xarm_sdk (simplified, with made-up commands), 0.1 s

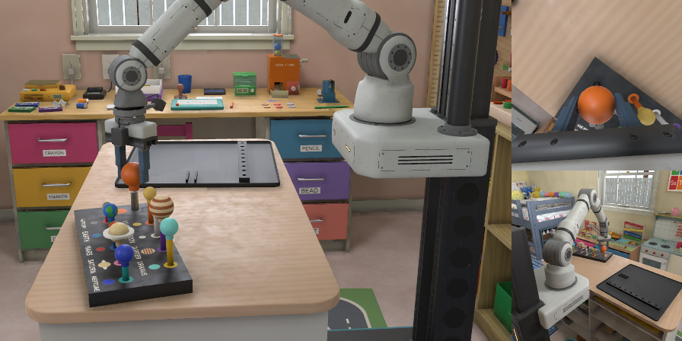R 668 194 108, 0 0 -100, -80 60 0, 52. Base. Camera 527 1598 553, -9 -95 -30, -100 9 1
arm.set_servo_cartesian([668.4, 193.9, 108.4, 180.0, -0.1, -126.9])
arm.set_gripper_position(405)
base.move(0.0, 0.0, 0.0)

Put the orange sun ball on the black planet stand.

arm.set_servo_cartesian([669.3, 193.7, 107.4, 180.0, -0.1, -148.7])
arm.set_gripper_position(378)
base.move(-0.1, 0.0, 0.0)
